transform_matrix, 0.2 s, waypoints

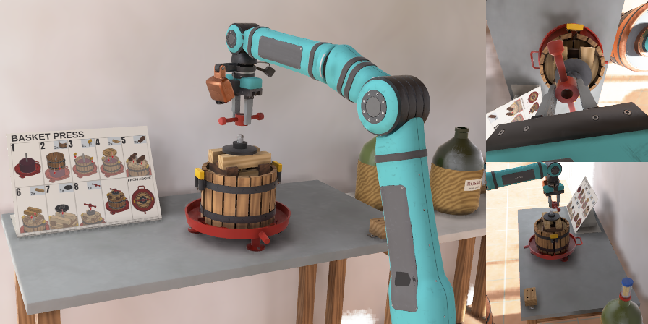R 767 14 336, 1 0 -100, -99 -12 0, 38. Base. Camera -640 972 660, 80 -55 -26, -56 -83 4
matrix: 0.122 -0.992 0.005 0.767 -0.992 -0.122 -0.003 0.014 0.003 -0.005 -1.000 0.336; gripper: 0.038
base: 0.000 0.000 0.000

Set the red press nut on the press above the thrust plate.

matrix: 0.217 -0.976 -0.004 0.753 -0.976 -0.217 -0.004 0.028 0.003 0.005 -1.000 0.328; gripper: 0.028
